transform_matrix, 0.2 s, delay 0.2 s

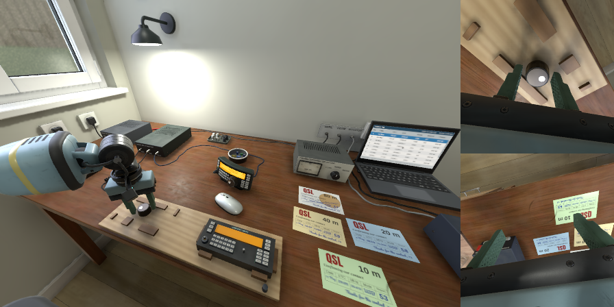R 412 -317 193, 0 0 -100, 0 100 0, 110. L 460 392 34, 0 0 -100, -60 80 0, 47. Base. Camera 241 28 438, 80 26 -53, 31 -95 0
right matrix: -1.000 0.000 0.000 0.412 0.000 1.000 0.000 -0.317 0.000 0.000 -1.000 0.193; gripper: 0.110
left matrix: -0.801 -0.599 0.004 0.460 -0.599 0.801 0.000 0.392 -0.003 -0.003 -1.000 0.034; gripper: 0.047
base: 0.000 0.000 0.000

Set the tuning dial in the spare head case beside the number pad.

right matrix: -1.000 -0.001 0.000 0.412 -0.001 1.000 0.000 -0.317 0.000 0.000 -1.000 0.193
left matrix: -0.800 -0.600 0.005 0.460 -0.600 0.800 -0.001 0.392 -0.003 -0.003 -1.000 0.034; gripper: 0.044
